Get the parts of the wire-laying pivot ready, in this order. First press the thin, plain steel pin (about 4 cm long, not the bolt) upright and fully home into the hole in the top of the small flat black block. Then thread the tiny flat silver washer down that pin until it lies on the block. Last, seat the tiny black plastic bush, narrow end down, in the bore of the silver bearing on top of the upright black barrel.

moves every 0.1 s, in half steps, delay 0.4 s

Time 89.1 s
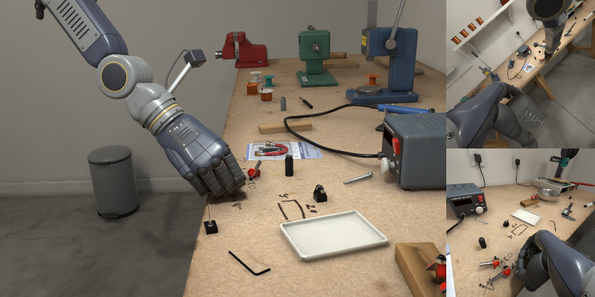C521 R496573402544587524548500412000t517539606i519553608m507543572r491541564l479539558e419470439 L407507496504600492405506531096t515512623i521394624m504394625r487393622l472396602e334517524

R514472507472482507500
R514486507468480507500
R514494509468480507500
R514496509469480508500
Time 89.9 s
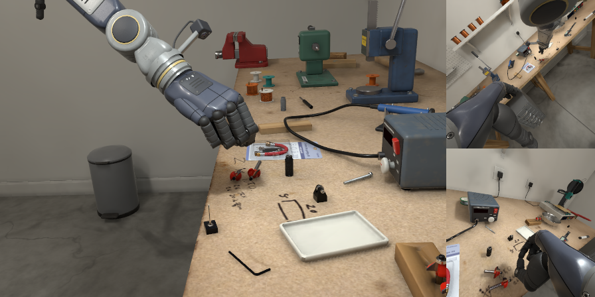C521 R500559403535594506564481425000t517539606i519553608m507543572r491541564l479539558e411470451 L407507497504600492405506531096t515512623i521394624m504394625r487393622l472396602e334517524

R514496509470480506500e486548510
R514498509470480506500e484552509
R511498510468480507500e487546506
R512496509468480507500e491538501
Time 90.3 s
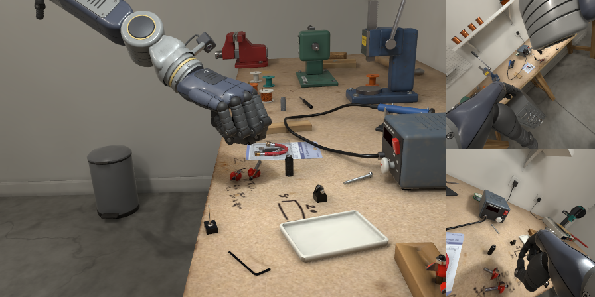C521 R504558404529595488576469442000t517539606i519553608m507543572r491541564l479539558e408480456 L407507496504600492405506531096t515512623i521394624m504394625r487393622l472396602e334517524

R514496509469480508500e492536497
R512498509469480508500e493536495
R512498509470480506500e493534495
R512498509470480506500
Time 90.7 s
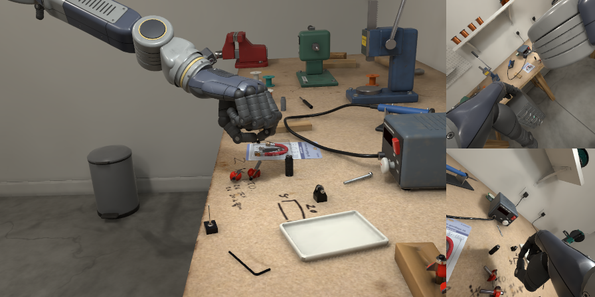C521 R507558406526591469585463463000t517539606i519553608m507543572r491541564l479539558e405489458 L407507496504600492405506531096t515512623i521394624m504394625r487393622l472396602e334517525

R510500508468480507500
R512498509468480507500
R512498509470480506500
R510498508470480506500
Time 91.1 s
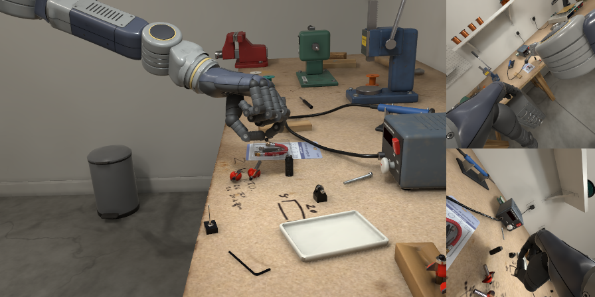C521 R510558407527585455591462483000t517539606i519553608m507543572r491541564l479539558e403496457 L407507496504600492405506531096t515512623i521394624m504394625r487393622l472396602e334517524

R512500509469480508500
R512500509469480508500
R510500508469480508500
R510506508469480508500
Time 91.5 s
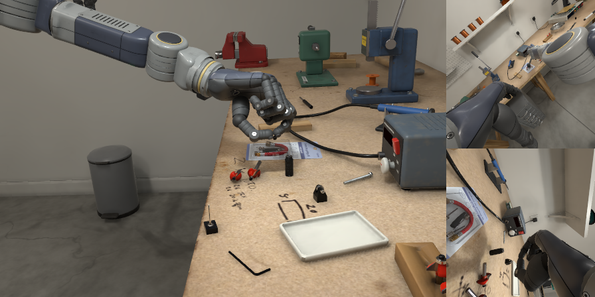C521 R514558408531572438594467509000t517539606i519553608m507543572r491541564l479539558e402502456 L407507496504600492405506531096t515512623i521394624m504394625r487393622l472396602e334517524

R510512508470480506500
R508518507475484506500
R504520506483488505500
R502518501491494501500
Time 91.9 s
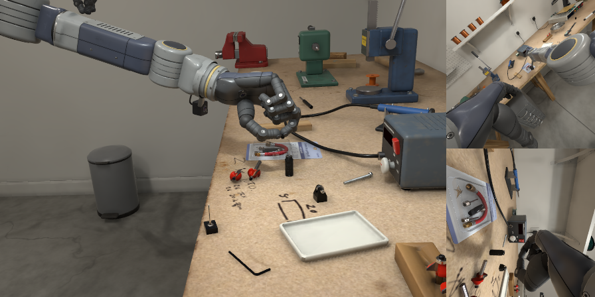C521 R517558410537558428593478530000t517539606i519553608m507543572r491541564l479539558e402506454 L407507496504600492405506531096t515512623i521394624m504394625r487393622l472396602e334517524

R498518499
R496512501
R496506501
hold
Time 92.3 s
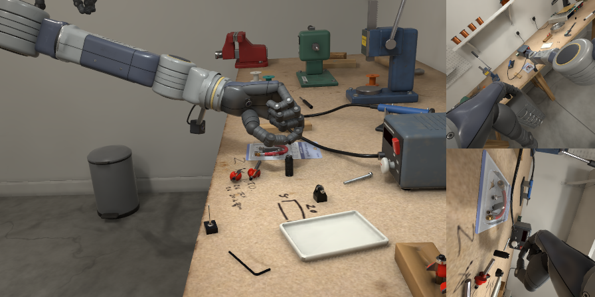C521 R520561411544546423589489544000t517539606i519553608m507543572r491541564l479539558e402512450 L407507496504600492405506531096t515512623i521394624m504394625r487393622l472396602e334517524

hold
hold
hold
hold
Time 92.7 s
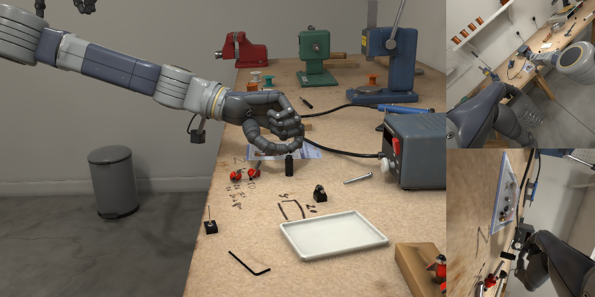C521 R520565411544545423589490545000t517539606i519553608m507543572r491541564l479539558e402515448 L407507496504600492405506531096t515512623i521394624m504394625r487393622l472396602e334517524

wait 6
R496500501
R496504501
R496502501
hold
hold
hold
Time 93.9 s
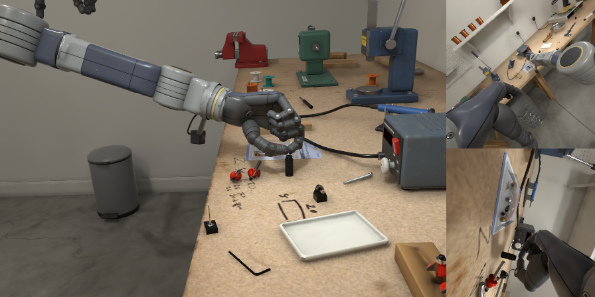C521 R520565411544545423589489545000t517539606i519553608m507543572r491541564l479539558e402515448 L407507496504600492405506531096t515512623i521394624m504394625r487393622l472396602e334517524

hold
hold
hold
R496498501
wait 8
Rt501500500i500499499
Rt501500500i500499500
Rt500498500i500502500
Rt500497500i500503500
Rt499496500i499505500
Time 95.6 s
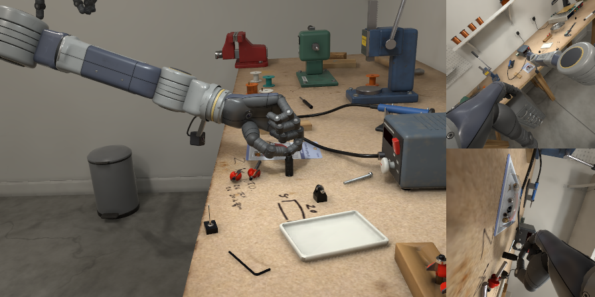C521 R520566412544545423589489545000t517539606i519553608m507543572r491541564l479539558e402515447 L407507496504600492405506531096t515512623i521394624m504394625r487393622l472396602e334517524

Rt500497500
Rt500498500
Ri500502500
hold
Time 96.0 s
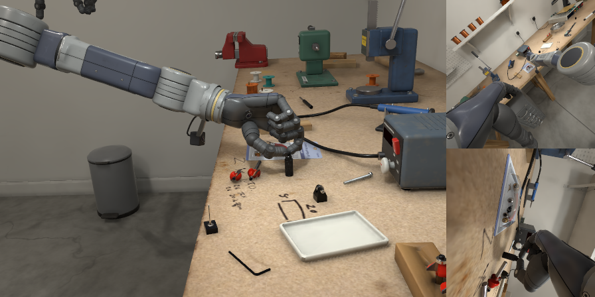C521 R520566412544545423589489545000t517538606i519553608m507543572r491541564l479539558e402515447 L407507496504600492405506531096t515512623i521394624m504394625r487393622l472396602e334517524

hold
hold
hold
R498498499
